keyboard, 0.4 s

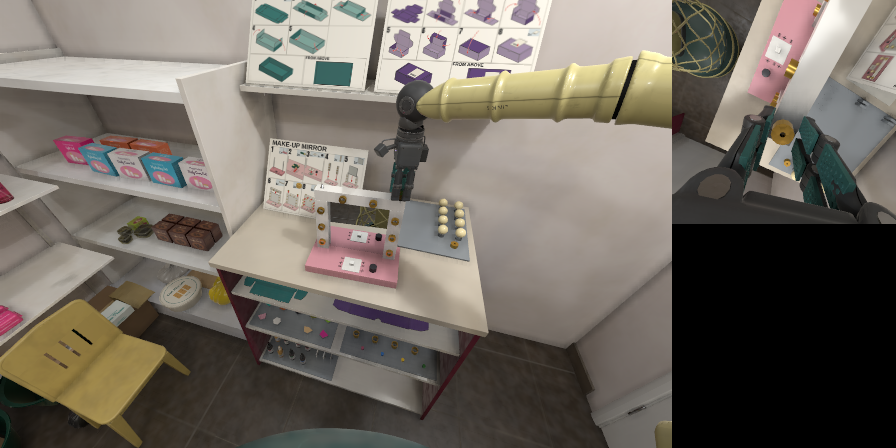R 179 388 628, 0 100 0, 8 0 100, 33. Base. Camera 677, 0 63 78, 100 0 0

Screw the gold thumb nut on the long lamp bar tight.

> q45
